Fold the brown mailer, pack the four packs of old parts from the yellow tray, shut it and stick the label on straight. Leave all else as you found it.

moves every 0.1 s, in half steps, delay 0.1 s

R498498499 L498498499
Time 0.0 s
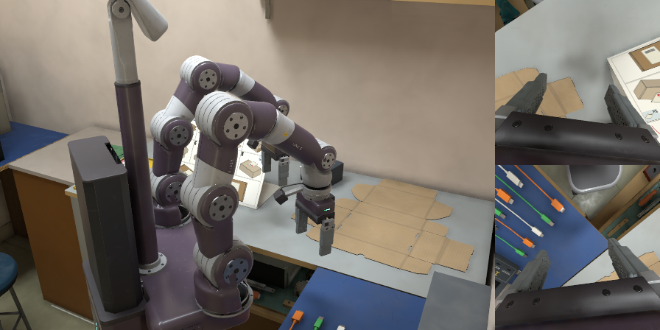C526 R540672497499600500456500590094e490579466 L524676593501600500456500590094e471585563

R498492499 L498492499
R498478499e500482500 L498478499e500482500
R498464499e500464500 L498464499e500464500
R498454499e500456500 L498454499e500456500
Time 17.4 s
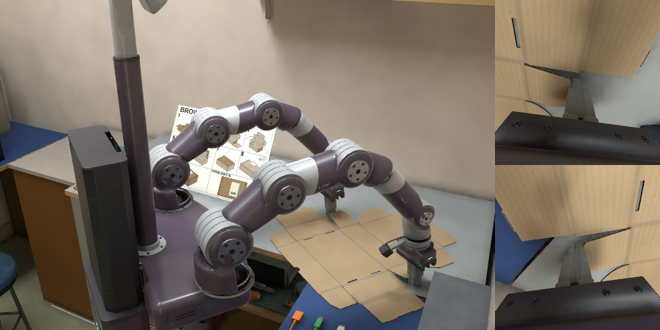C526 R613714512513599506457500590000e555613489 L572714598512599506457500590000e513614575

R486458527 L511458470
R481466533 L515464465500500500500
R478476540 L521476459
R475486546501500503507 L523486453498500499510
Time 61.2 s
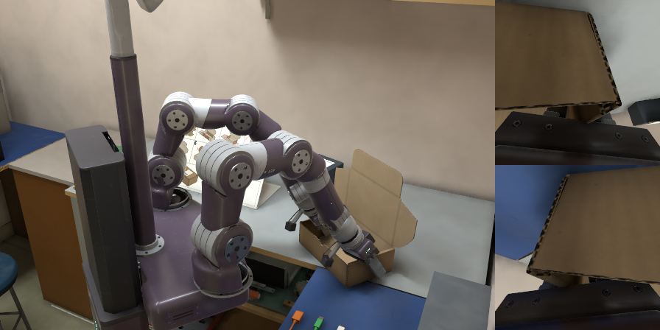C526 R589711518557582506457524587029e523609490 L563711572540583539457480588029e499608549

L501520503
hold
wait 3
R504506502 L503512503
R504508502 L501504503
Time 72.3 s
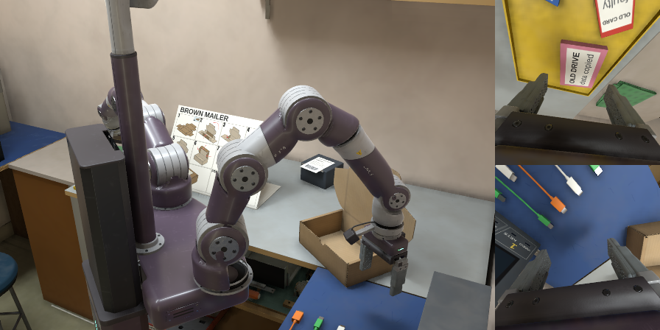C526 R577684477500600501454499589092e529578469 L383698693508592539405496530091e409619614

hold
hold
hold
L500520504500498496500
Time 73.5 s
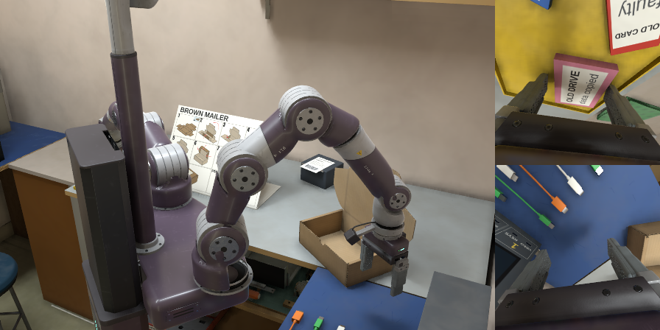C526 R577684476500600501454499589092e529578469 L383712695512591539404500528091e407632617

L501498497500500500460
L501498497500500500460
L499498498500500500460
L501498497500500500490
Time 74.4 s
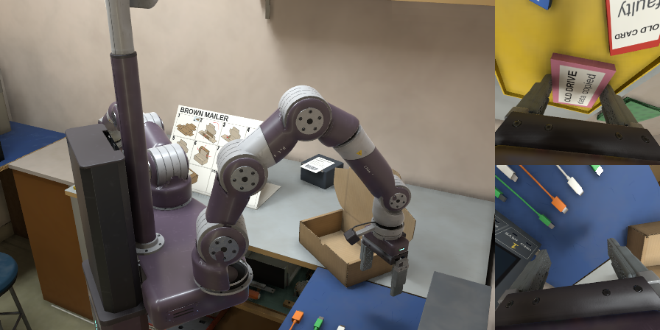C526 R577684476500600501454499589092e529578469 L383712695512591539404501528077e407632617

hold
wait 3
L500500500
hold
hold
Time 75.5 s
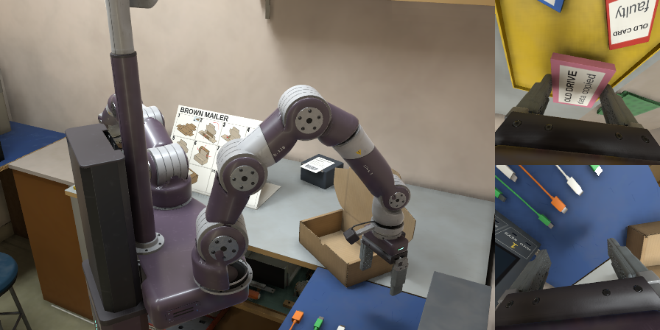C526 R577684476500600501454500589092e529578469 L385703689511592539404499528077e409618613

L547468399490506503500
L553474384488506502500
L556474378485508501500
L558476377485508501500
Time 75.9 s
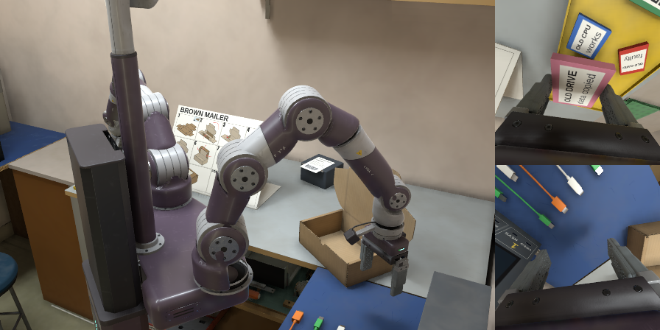C526 R577684476500600501454500589092e529578469 L394698669510594533405499531077e414603605

L560476381486506503500
L565476385488508502500
L576478393488510502500
L584478404488510502500
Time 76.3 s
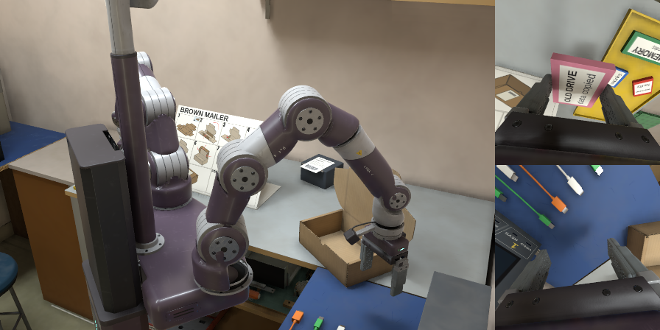C526 R577684476500600501454500589092e529578469 L410693642508597524407499537077e425585588

L597478419489514501500
L609478429490516503500
L615478435490516503500
L616476437492516502500
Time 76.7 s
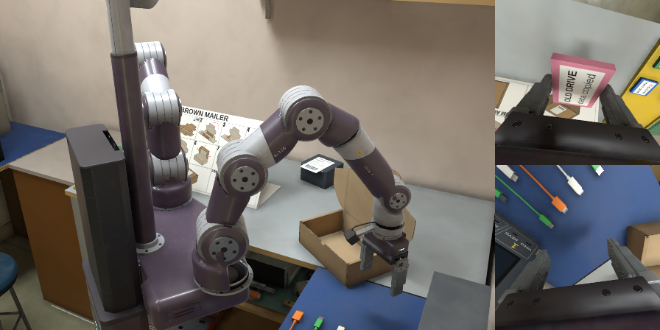C526 R577684476500600501454500589092e529578469 L432689626507598516412498547077e438576578

L617478438492518502500
L620478439492518502500
L618478440493516499500
L617478438493516499500
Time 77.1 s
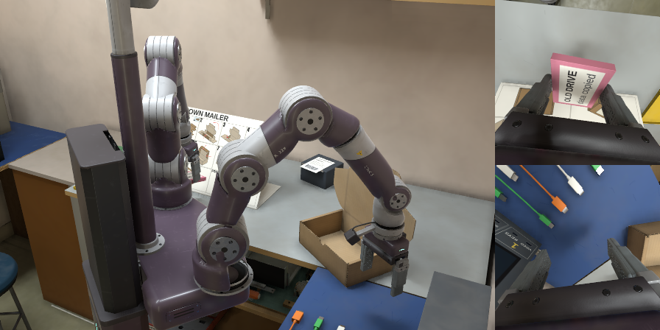C526 R577684476500600501454500589092e529578469 L455686614505599511417498556077e447572570

L617480438491516500500
L617484438493518499500
L617490438496518497500
L618492436501518493500
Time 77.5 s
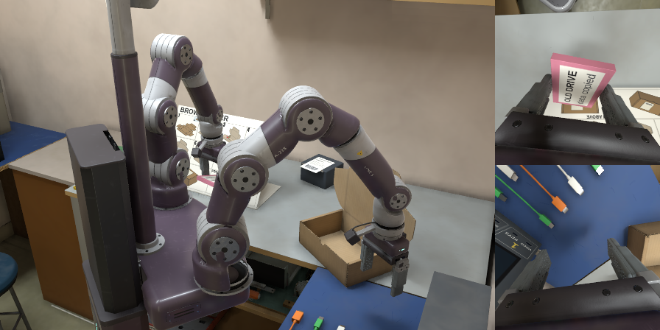C526 R577684476500600501454500589092e529578469 L480682601503600507425498566077e454570562

L617496434503518489500
L616502432503518489500
L616504432503518489500
L617504431505518488500
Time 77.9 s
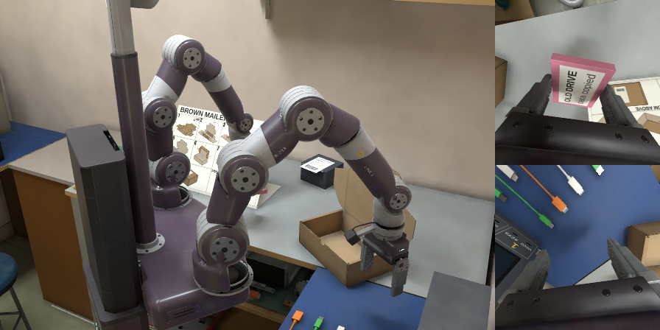C526 R577684476500600501454500589092e529578469 L508683585510599510435499576077e464571559

L615504430505518488500
L613504427503518489500
L612504425503516489500
L611506423504512486500
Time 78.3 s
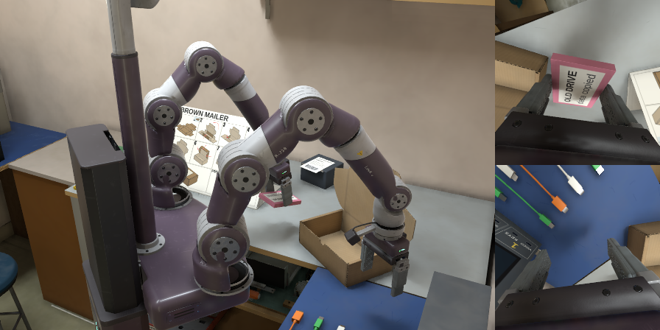C526 R577684476500600501454499589092e529578469 L532684570517598513445499584077e478575555

L607508421506510485500
L606508419506508485500
L608508418506508485500
L606508419506510485500
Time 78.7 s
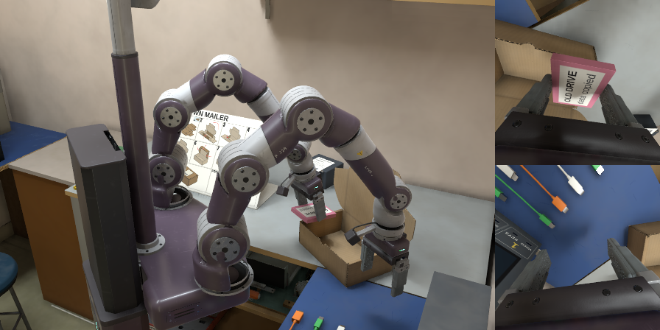C526 R577684476500600501454499589092e529578469 L553686554525595516449499586077e487581549

L599510423506510485500
L588516431504508486500
L572542445503506489500
L555570459502504492500
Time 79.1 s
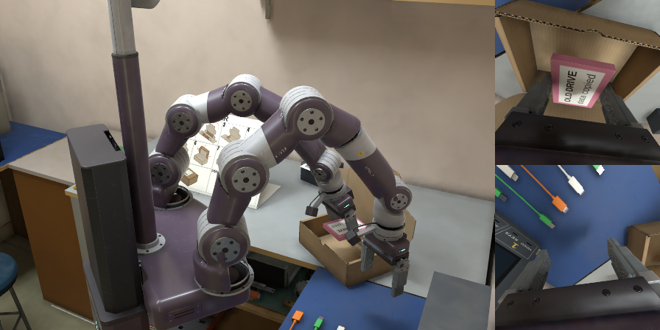C526 R578684476500600501454499589092e529578469 L573690539534592518455499589077e499591540

L529584477
L507580492
R496498502 L499562498
L498542501
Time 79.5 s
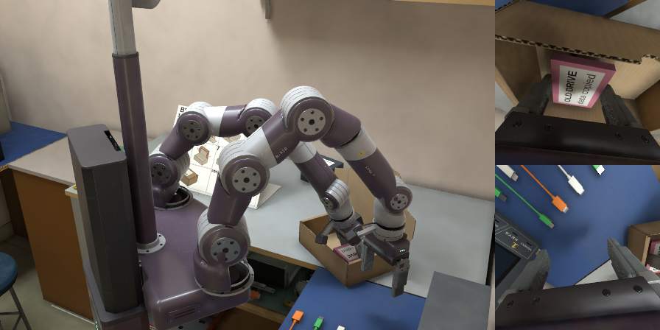C526 R578684476500600501454499589092e529578469 L578708534536592519456499590077e509605535

L498520501
hold
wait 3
L496498502
L495498503
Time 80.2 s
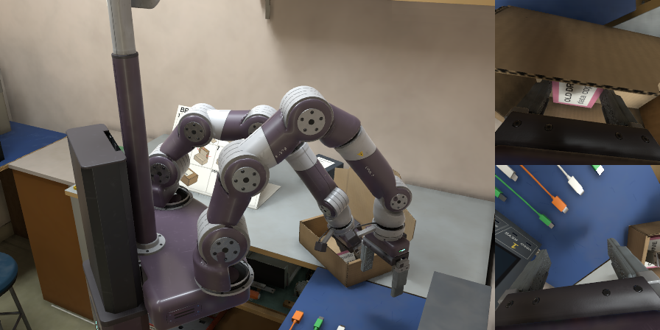C526 R577684476500600501454499589092e529578469 L579712534536591518456500590077e510610535

hold
hold
L498496501
hold
L498498501499500498512
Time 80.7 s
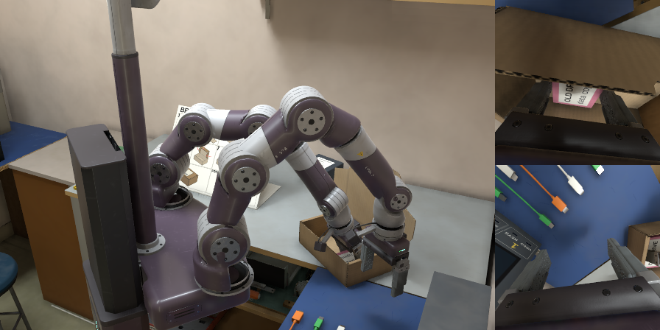C526 R577684476500600501454499589092e529578469 L578712535536591518456500590077e510609535

hold
L498498501500500500500
hold
L498478501
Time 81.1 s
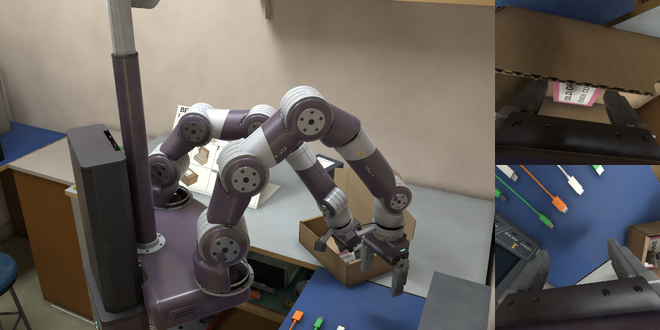C526 R577684476500600501454499589092e529578469 L579712535537591518456500590089e510609535

L496442502
L491412505
L481396508
L464408522499498503495
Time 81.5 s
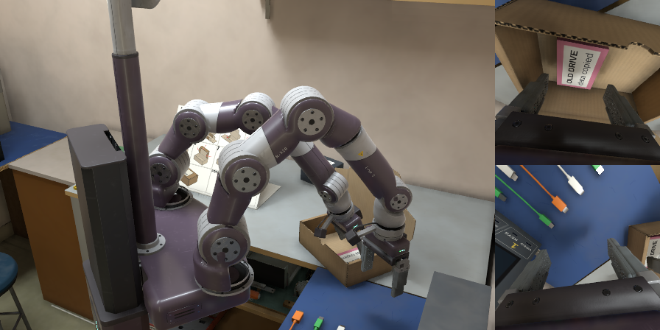C526 R577684476500600501454499589092e529578469 L577695535537591518456500590089e504598537

L442442543495492507500
L422470561493490513492
L407482571493488513500
L398486576493486513495
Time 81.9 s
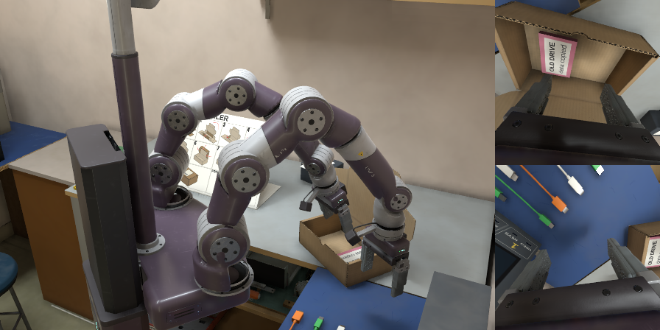C526 R578684476500600501454499589092e529578469 L562687547530594516450501587079e493586544

L393488579493486513500
L392490577494488515494
L392488577493488515500
L393488575492486514500
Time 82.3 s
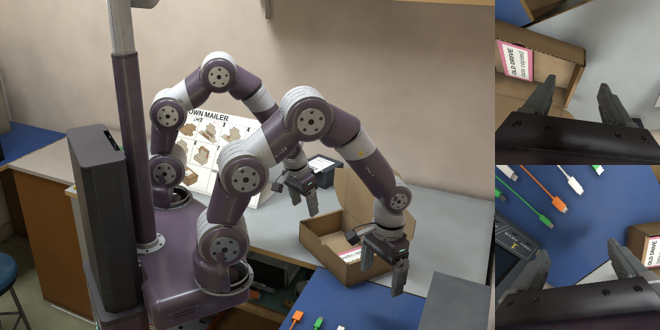C526 R577684476500600501454499589092e529578469 L540684564520597513443501582068e481578552

L392490573492482511500
L388492570494478510500
L384494568494474510500
L385494565494472510497
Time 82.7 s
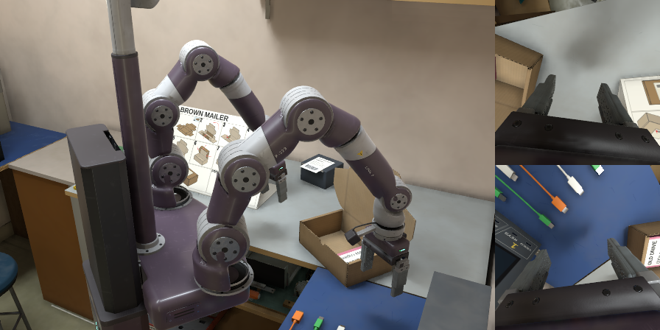C526 R577684476500600501454499589092e529578469 L517683580513599509431502572068e468573558

L385494565494472510500
L385494565496472509500
L384496563496472509500
L383498562495472507500
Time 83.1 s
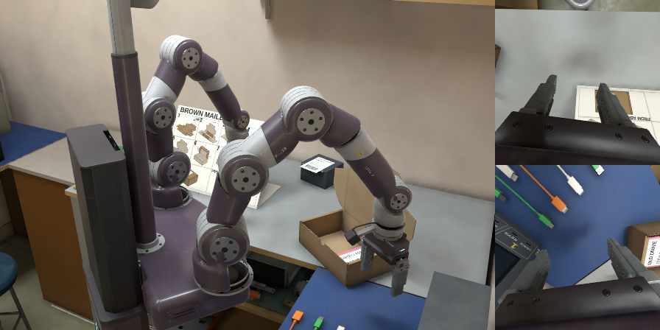C526 R577684476500600501454499589092e529578469 L496682592507600506419502558065e460571560

L385502561497472506500
L384506559499472507500
L384512559503474505500
L383516557504474503500
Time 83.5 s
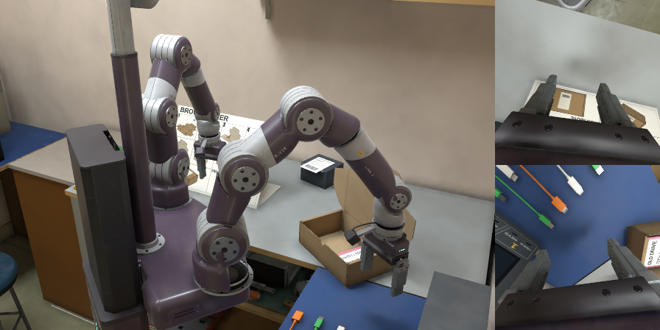C526 R577684476500600501454499589092e529578469 L471683606504600504409502541065e453570564

L382516555504474503500
L383518557505474504500
L383518557505474504500
L383518557505476504500
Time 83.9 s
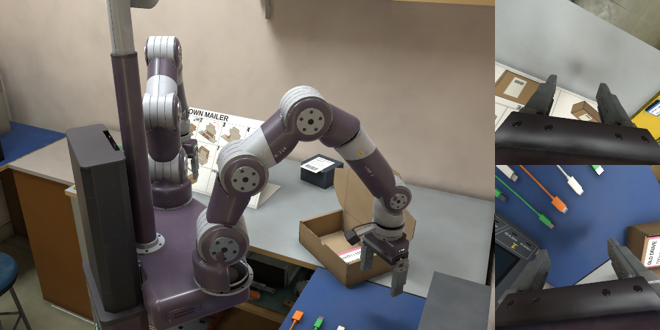C526 R577684476500600501454499589092e529578469 L447687619503600507403502523065e447573573

L382518555505476504500
L382520555504474503500
L384520559504474503500
L386518562505476504500
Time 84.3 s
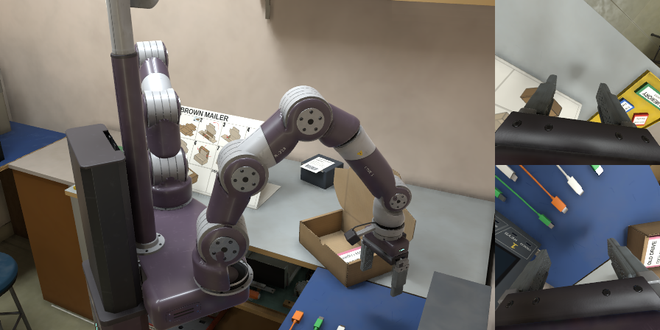C526 R577684476500600501454499589092e529578469 L419691633502600509400502502065e433580587

L387518564506480503500
L391520567506482503500
L393520572506486503500
L395518575506488503500
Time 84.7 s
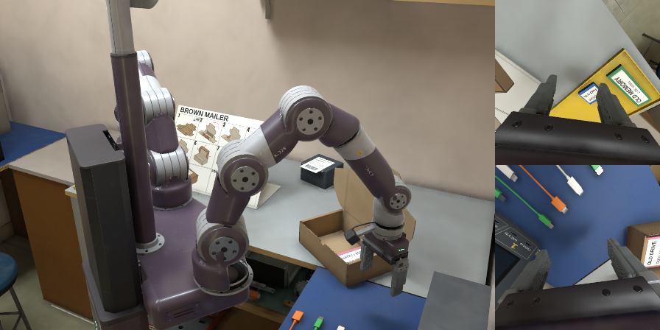C526 R577684476500600501454499589092e529578469 L396695648500599513401501489065e420590597

L395518575506488503500
L395520575506488503500
L396520577506488503500
L418514558506490503500
